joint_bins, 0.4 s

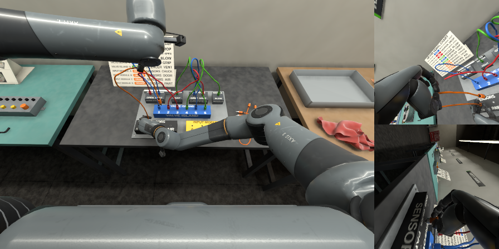R joints 62 14 -107 73 -34 -39 74, 529 191 87, 74 6 -67, 15 96 25, 4, tips 14 38 122, 24 55 125, 6 61 126, -13 51 121. L joints 96 65 -86 124 66 -100 90, 544 160 403, -10 32 -94, -94 -33 -1, 0, tips 18 -38 108, 24 -52 109, 6 -45 63, -14 -43 56. Torso joints 773. Base. Head 0 57. Camera 119 0 714, 54 0 -84, 0 -100 0

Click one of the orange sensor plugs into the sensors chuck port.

128 128 128 128 128 128 128 0 128 128 128 128 128 128 128 128 128 128 128 128 128 128 128 128 128 128 128 1 128 128 128 128 128 128 128 128 128 128 128 128 128 128 128 128 128 128
